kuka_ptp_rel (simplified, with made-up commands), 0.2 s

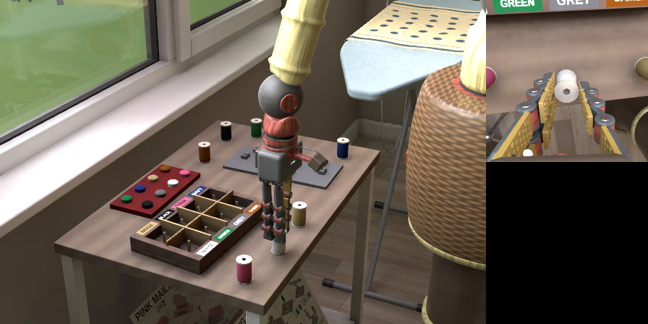R joints -45 28 41 95 -1 16 51, 374 341 798, 0 -1 -100, -10 -99 1, 27. Torso joints 291. Camera -85 1468 1541, 39 -81 -44, -90 -43 -1

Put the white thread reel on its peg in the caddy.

PTP_REL {A1 0.12, A2 -1.77, A3 -0.86, A4 0.83, A5 0.07, A6 1.78, A7 -0.19}
GRIP(19.4)
